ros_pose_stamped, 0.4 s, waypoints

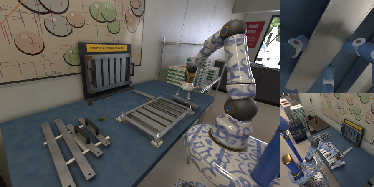R 379 -243 899, 1 2 -100, 21 98 2, 50, tips 0 -38 147, 25 17 145, -25 17 146. Base. Camera 83 651 1301, 58 -71 -39, -75 -65 7
pose: {position: {x: 0.3792, y: -0.2433, z: 0.8988}, orientation: {x: 0.107, y: 0.994, z: 0.008, w: 0.002}}
gripper: {position: 0.0497}
thumb: {thumb_x: 0.0000, thumb_y: -0.0378, thumb_z: 0.1466}
index: {index_x: 0.0250, index_y: 0.0170, index_z: 0.1451}
middle: {middle_x: -0.0252, middle_y: 0.0171, middle_z: 0.1456}
base: {forward: 0.0000, left: 0.0000, turn_left: 0.000}

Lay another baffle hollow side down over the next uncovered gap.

pose: {position: {x: 0.3790, y: -0.2431, z: 0.9050}, orientation: {x: 0.107, y: 0.994, z: 0.009, w: 0.001}}
gripper: {position: 0.0345}
thumb: {thumb_x: 0.0000, thumb_y: -0.0249, thumb_z: 0.1433}
index: {index_x: 0.0237, index_y: 0.0072, index_z: 0.1431}
middle: {middle_x: -0.0236, middle_y: 0.0068, middle_z: 0.1428}
base: {forward: 0.0000, left: 0.0000, turn_left: -0.001}
